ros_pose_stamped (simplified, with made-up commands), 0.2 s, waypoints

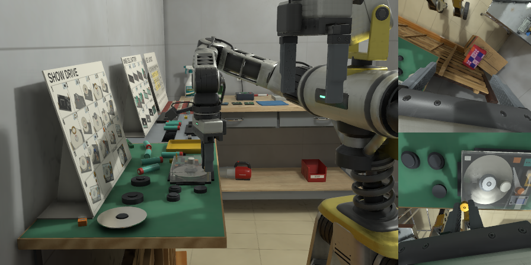R 338 -163 1054, -1 0 -100, -3 -100 0, 16. L 310 240 1284, 0 0 -100, 0 100 0, 110. Base. Camera 608 734 1348, -26 -94 -22, -96 27 -2
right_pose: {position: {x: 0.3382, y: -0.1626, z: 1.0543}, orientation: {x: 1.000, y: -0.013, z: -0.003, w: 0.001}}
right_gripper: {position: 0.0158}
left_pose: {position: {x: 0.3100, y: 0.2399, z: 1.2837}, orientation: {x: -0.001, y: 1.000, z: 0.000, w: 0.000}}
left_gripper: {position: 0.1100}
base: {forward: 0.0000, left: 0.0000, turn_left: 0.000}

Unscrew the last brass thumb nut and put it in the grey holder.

right_pose: {position: {x: 0.3380, y: -0.1622, z: 1.0544}, orientation: {x: 0.895, y: 0.445, z: -0.002, w: -0.002}}
right_gripper: {position: 0.0088}
left_pose: {position: {x: 0.3100, y: 0.2398, z: 1.2842}, orientation: {x: -0.001, y: 1.000, z: 0.000, w: 0.001}}
base: {forward: 0.0000, left: 0.0001, turn_left: 0.000}
